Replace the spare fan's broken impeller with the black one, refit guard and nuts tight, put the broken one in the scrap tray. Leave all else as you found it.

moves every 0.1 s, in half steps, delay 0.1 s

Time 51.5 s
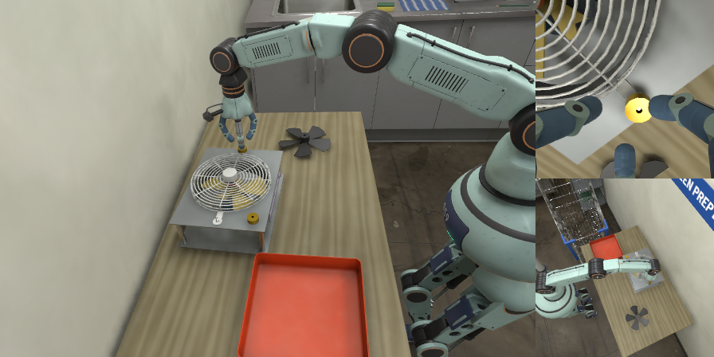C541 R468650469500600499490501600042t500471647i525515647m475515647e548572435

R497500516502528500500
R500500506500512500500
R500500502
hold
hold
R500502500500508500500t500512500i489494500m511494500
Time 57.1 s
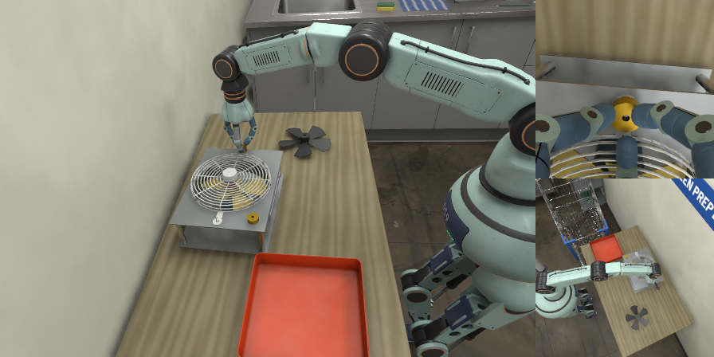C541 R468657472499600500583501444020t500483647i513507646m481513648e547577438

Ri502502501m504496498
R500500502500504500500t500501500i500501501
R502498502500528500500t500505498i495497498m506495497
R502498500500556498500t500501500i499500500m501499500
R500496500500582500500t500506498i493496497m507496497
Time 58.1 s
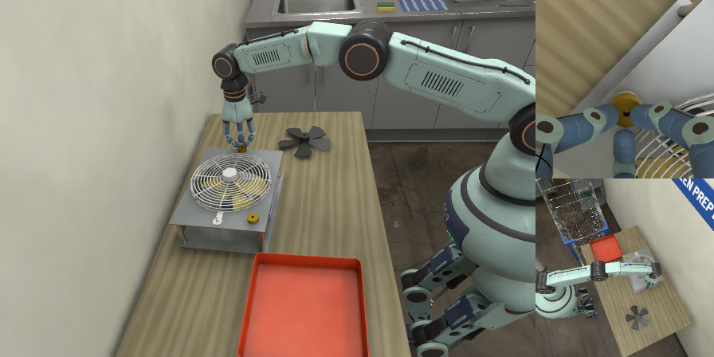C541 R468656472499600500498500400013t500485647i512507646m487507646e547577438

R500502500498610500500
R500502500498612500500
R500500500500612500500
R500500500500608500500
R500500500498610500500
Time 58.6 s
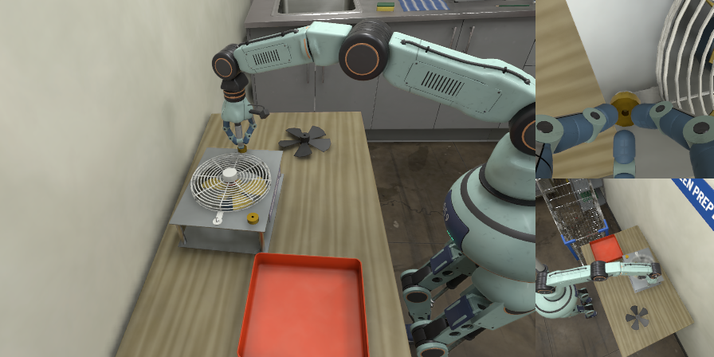C541 R468656472499600500413500451014t500485647i513507647m487507646e547577438

R500500500498612500500
R500500500500610500500
R500500500500610500500
R500500500498610500500
R500500500498610500500
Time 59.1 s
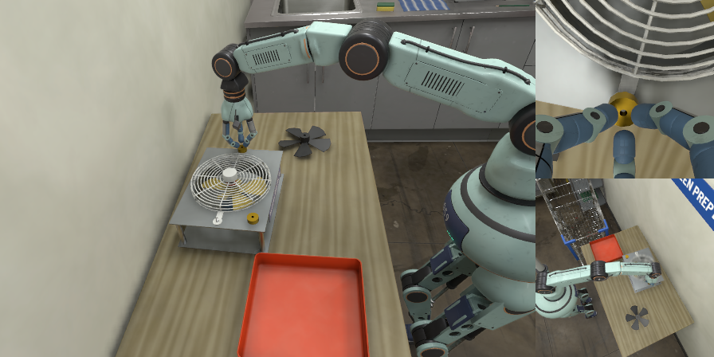C541 R468656472499600501414499551014t500485647i513507647m487507646e547577438

R500502500500610500500
R500500500500610500500
R500500500500610500500
R500500500498608500500
R500500500498610500500
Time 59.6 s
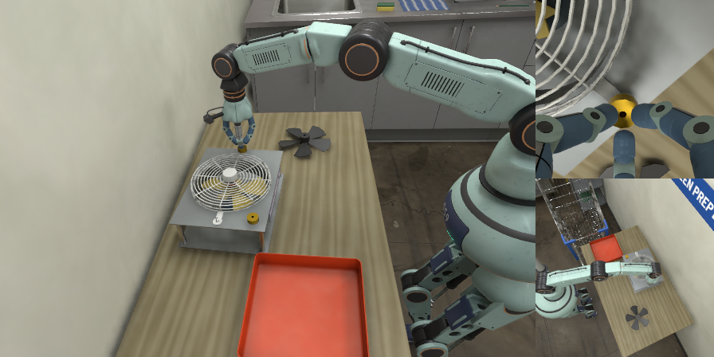C541 R468656472500600500501500600014t500485647i513507647m487507646e547577438

R500500500500610500500
R500500500500610500500
R500500500500610500500
R502502500500612500500
R500504500500610500500
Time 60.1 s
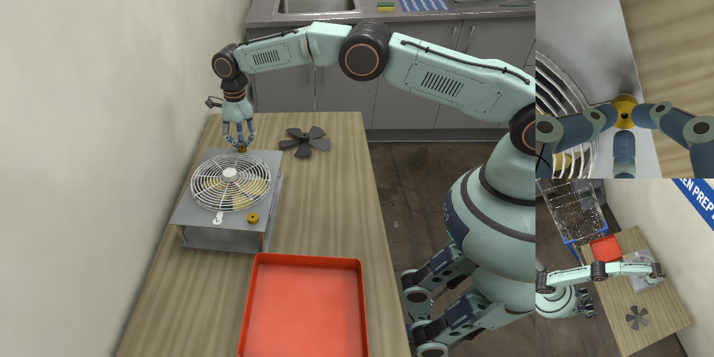C541 R468656472499600500586500551014t500485647i513507647m487507646e547577438

R500504500500594500500
R500504500500570500500
R500508500500540500500
R500514500500510500500
R498510500500474500500
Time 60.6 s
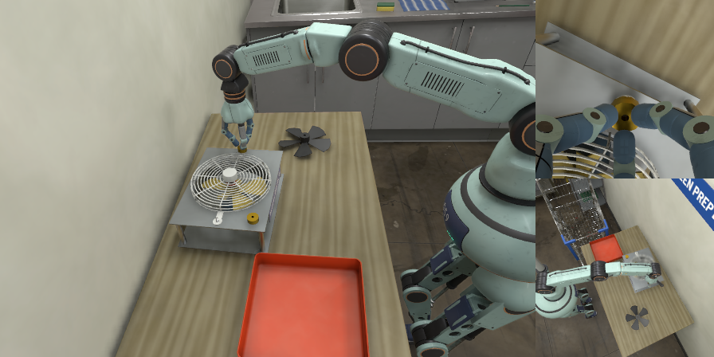C541 R468657472500600500598501479014t500485647i513507647m487507646e547577438

R498510500500442500500
R498510500500416500500m500501501
R500508500500396500500m500502501
R500508500500388500500i501500501
R498508500500386500500
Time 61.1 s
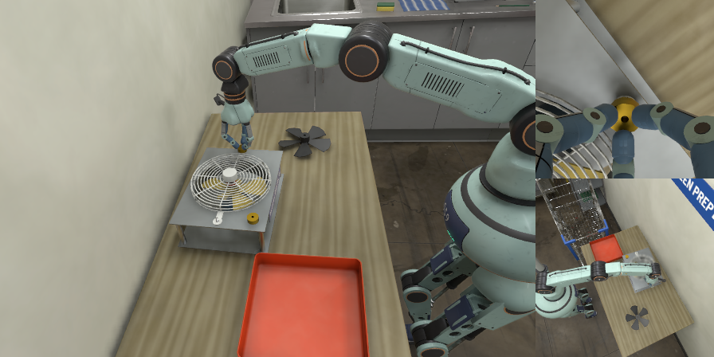C541 R468657472499600500594500535013t500485647i513508646m487506646e547578438

R498508500500386500500i501500501m500503501
R500510502500388500500i502500501
R500510502500386500500m500503501
R500508502500388500500i502500501m500504501
R500508500500388500500
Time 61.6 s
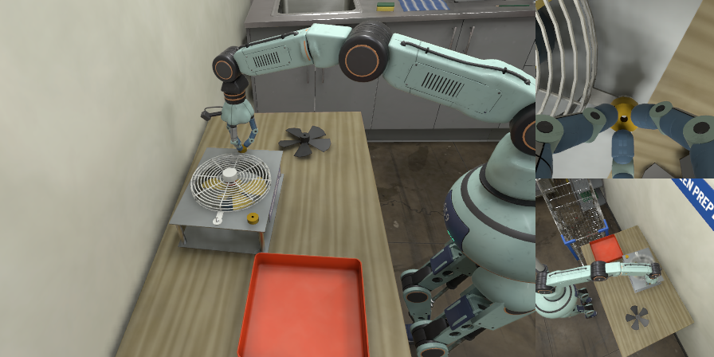C541 R468657472499600500507500600013t500485647i513507646m487506646e547578438

R500508500500386500500m500505502
R500508500500388500500
R500508502500388498500m499505502
R498508502500386498500i502501501
R498510500500388500500m498505502
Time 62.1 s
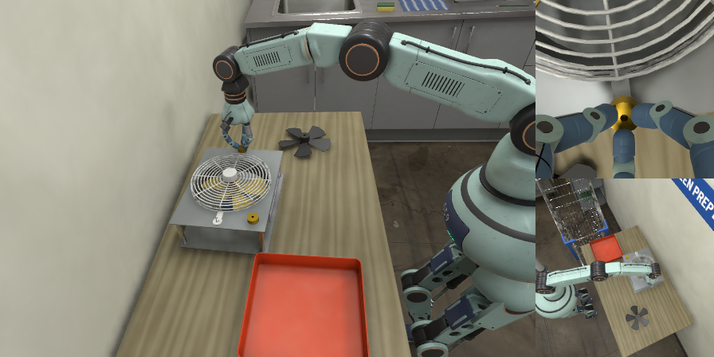C541 R468657472500600500418500557013t500485647i513507646m488507646e546578438

R500508500500386500500
R500508500500386500500i502502502m497506502
R500508500502386500500
R500508500502388500500
R500510500500388498500
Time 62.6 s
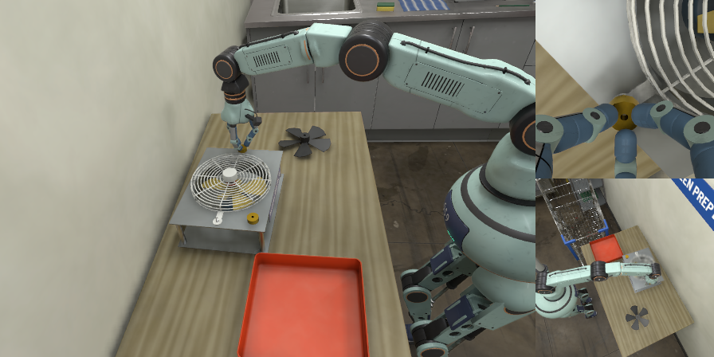C541 R468657472499600500406499467014t500485647i513508647m488509647e547577438

R500510502500386498500m500497500
R500510502502386500500m501496499
R502510502502386500500i503500502
R500510504502386500500m501498499
R500510504502386500500i504499502
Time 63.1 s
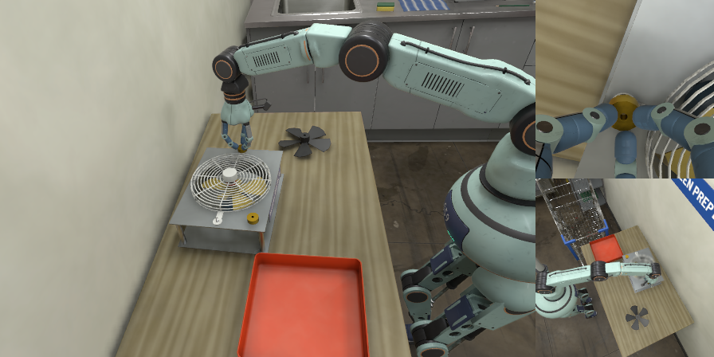C541 R468657472499600500481500402015t500485647i512509646m486509647e547578438

R500510502502386500500
R498510502502390500500i505498502
R498510502500404500500i505498502
R498510502500426500500i505497502
R498510502500456500500
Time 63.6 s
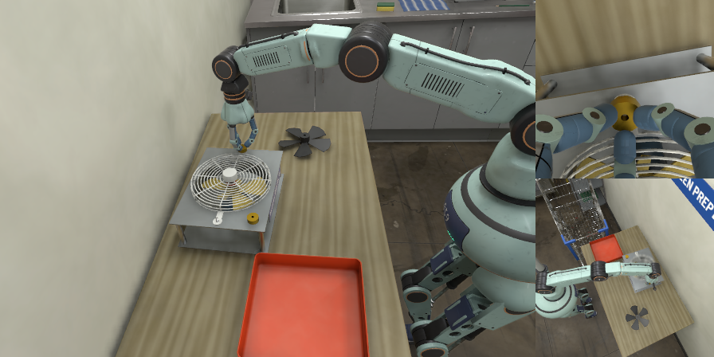C541 R468657472500600500571500430015t500485647i512509647m487508647e546578438

hold
Ri506497502
hold
hold
Ri506497502
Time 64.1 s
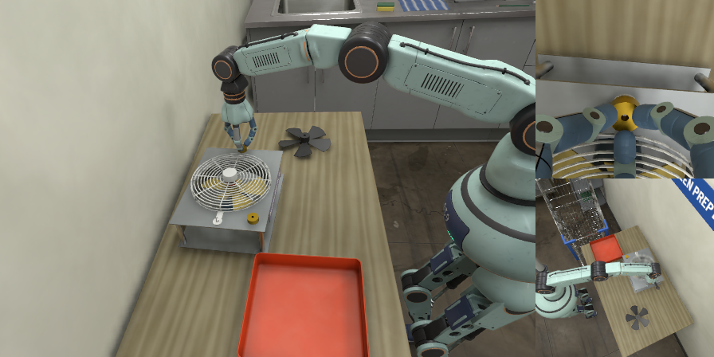C541 R468657472500600500583500444015t500485647i513508647m487508647e546578438

hold
R498502502
R498496502500502502500
R500494502500524502500i505498501
R502494500500552500500i502500500
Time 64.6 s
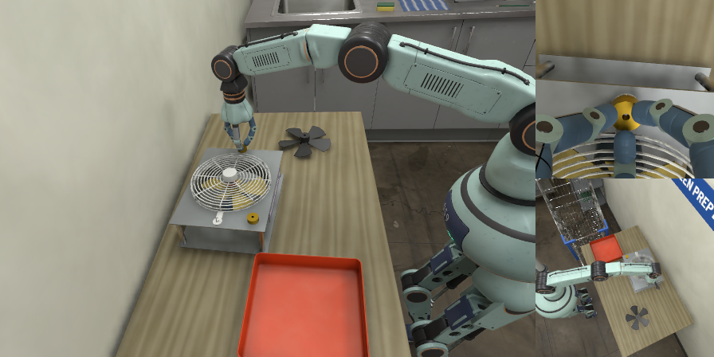C541 R468657472500600500583500444016t500485647i516506648m487508647e547578438

R500494500500580500500i497502499
R498496500500600500500i495502499
R500498500498608500500i496502499
R500500498498610500500
R500500500500610500500
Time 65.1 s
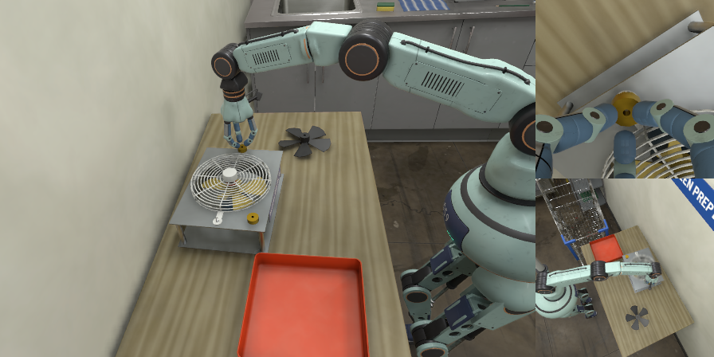C541 R468655472499600500521500402015t500485647i514507647m487508647e547577438

R500502500500610500500
R500502500500612500500
R500500500498612500500
R500500500498608500500
R502500500500610500500
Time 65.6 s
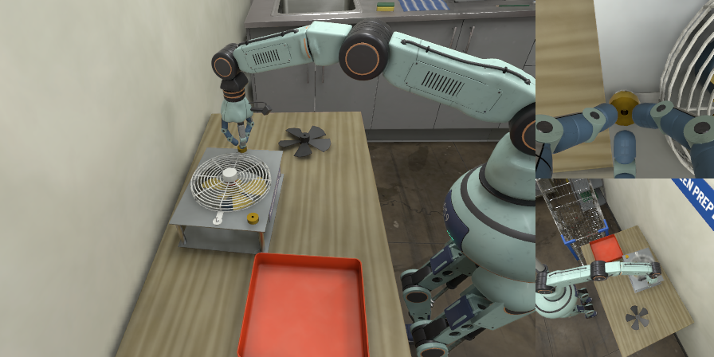C541 R468655472499600500426500433015t500485647i513508647m487508647e547577438

R500500500500610500500
R500500500498610500500
R500502500498612500500
R500500500500610500500
R500500500500610500500
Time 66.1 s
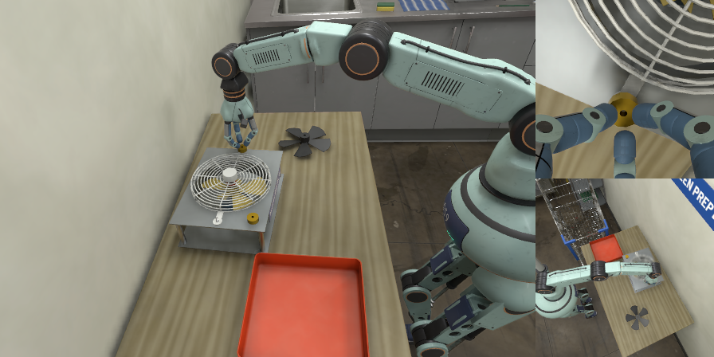C541 R468655472499600500405499530015t500485647i513508647m487508647e547577438

R500500500498610500500
R500500500498612500500
R500500500500612500500
R500500500500612500500
R500500500500610500500
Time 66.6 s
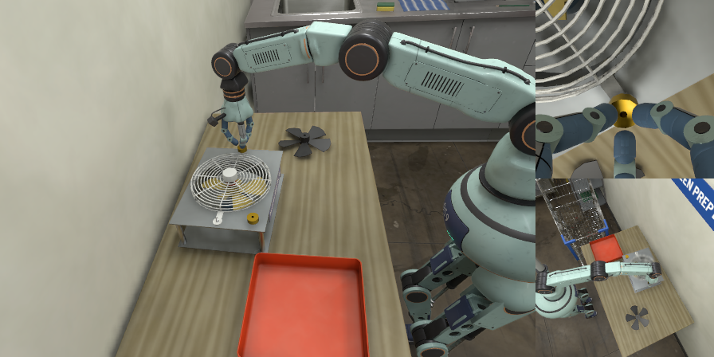C541 R468655472500600500478500597015t500485647i513508647m487508647e547577438

R500500500500610500500
R500500500500610500500
R500500500498610500500
R500502500498610500500
R500502500500612500500
